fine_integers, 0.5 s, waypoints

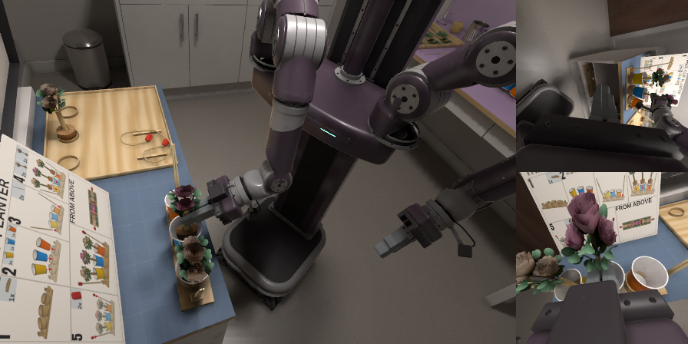R 493 -52 160, 76 -46 -46, -53 -85 -1, 7. L 246 327 180, 64 -31 -70, 45 -59 67, 0. Base. Camera 729 242 762, -58 -34 -75, -64 76 15
49327,-5216,15975,23789,-6833,14425,686,24619,32724,17982,22812,9355,6827,0,0,0,0

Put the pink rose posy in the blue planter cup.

49313,-5499,14924,23786,-6834,14427,661,24624,32739,17975,22816,9350,6841,0,-1,2,2
